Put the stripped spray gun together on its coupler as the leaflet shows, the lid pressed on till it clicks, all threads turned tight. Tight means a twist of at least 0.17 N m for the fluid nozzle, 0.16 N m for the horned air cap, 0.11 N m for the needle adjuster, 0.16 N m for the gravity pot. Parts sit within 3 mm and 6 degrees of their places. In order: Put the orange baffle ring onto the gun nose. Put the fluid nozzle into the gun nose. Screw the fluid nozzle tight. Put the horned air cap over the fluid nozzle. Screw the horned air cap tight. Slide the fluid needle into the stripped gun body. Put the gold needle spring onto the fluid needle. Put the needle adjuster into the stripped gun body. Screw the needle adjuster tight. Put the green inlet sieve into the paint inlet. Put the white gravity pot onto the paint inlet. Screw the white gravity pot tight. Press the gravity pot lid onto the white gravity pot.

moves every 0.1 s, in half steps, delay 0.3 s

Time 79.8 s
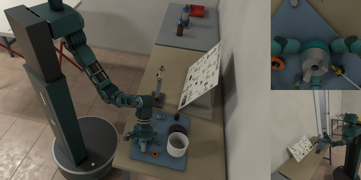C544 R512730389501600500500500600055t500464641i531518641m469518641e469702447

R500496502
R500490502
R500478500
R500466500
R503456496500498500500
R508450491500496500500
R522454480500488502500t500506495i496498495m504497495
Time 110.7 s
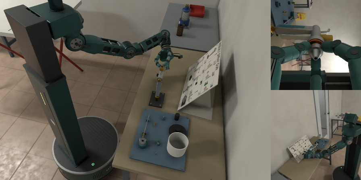C544 R544691496475500403450414513021t500481653i516509652m483510653e491685526

R500500500471500401500t500507497i491495495m510495495
R500500500474498408500t500508497i490494495m511494495
R502500500483498440500
hold
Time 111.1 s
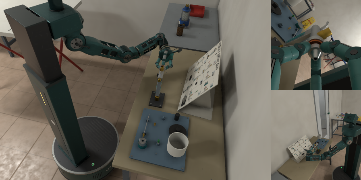C544 R544691496474500403415452522020t500482652i515509652m484509652e485694525

Rt500506497i492495496m509495495
R500500500500500500500t500507497i491495496m510494495
Ri490494495m511494494
hold
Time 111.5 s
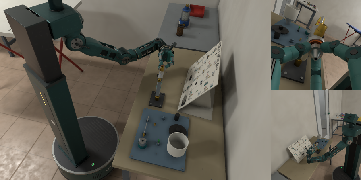C544 R544691496475500403403505525019t500482652i515509652m484509652e483696525

Rt500504498i494496497m507496497
Rt500502499i498499499m502499499
R500498500501500508500t500499500i501500500m499500500
R500498500511500541500t500499500i501501500m499501500
R500500500521500575500t500498500i502501500m499501500
R500500500526500594500t500498500m499501500
